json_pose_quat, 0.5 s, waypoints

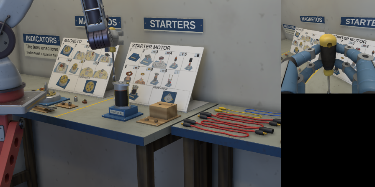R 642 -297 333, 99 5 -13, 5 -100 1, 25, tips 19 -20 145, 18 21 146, -18 20 146, -18 -18 145. Base. Camera -1269 -724 573, 96 16 -24, 15 -99 -4
{"arm": {"position": [0.642, -0.297, 0.333], "rotation": [0.013, -0.752, -0.023, -0.659], "gripper": 0.025, "thumb": [0.019, -0.020, 0.145], "index": [0.018, 0.021, 0.146], "middle": [-0.018, 0.020, 0.146], "ring": [-0.018, -0.018, 0.145]}, "base": [0.000, 0.000, 0.000]}

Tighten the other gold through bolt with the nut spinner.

{"arm": {"position": [0.641, -0.298, 0.333], "rotation": [-0.058, -0.750, 0.059, -0.657], "gripper": 0.011, "thumb": [0.018, 0.011, 0.130], "index": [0.017, -0.025, 0.116], "middle": [-0.019, -0.023, 0.121], "ring": [-0.019, 0.024, 0.117]}}
